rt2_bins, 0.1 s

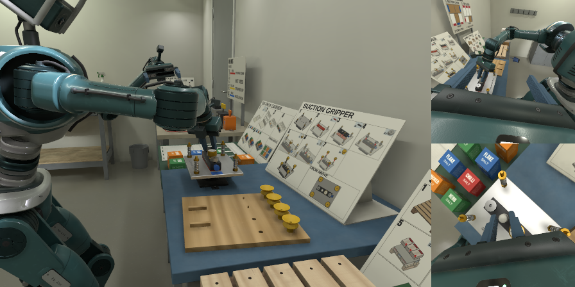R 524 -98 119, 36 31 -88, 66 -75 1, 26. L 434 126 351, -15 -96 -22, -97 18 -14, 110. Base. Camera 107 -963 386, 44 86 -26, 89 -45 1

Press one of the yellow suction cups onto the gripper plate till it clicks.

0 128 128 133 128 128 128 196 128 128 128 128 128 128 0 128 128 128
